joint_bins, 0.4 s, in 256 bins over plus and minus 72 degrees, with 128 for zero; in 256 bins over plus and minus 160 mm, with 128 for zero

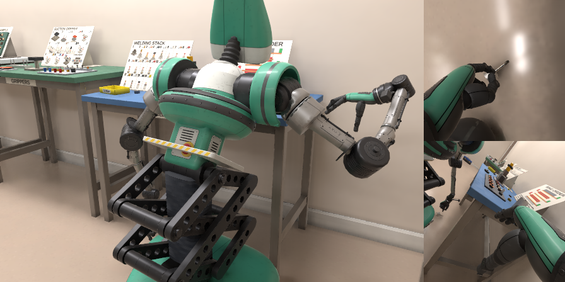R joints 36 54 23 106 124 -104 -60, 463 -311 748, 0 43 -90, 0 90 43, 96, tips 15 -12 123, 21 106 124, 4 106 125, -13 107 122, -28 104 102. L joints 8 42 -33 57 64 -26 114, 215 405 123, 32 -54 -78, 51 -60 62, 0, tips 33 -78 95, 29 -110 121, 5 -40 64, -9 -38 58, -22 -38 54. Torso joints 7. Base. Camera -782 -674 1049, 76 58 -30, 61 -79 -1

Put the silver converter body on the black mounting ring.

128 128 128 128 128 128 128 255 128 128 128 128 128 128 128 128 128 128 128 128 128 128 128 132 124 127 120 133 129 120 0 128 128 128 128 128 128 128 128 128 128 128 128 128 128 128 128 128 128 128
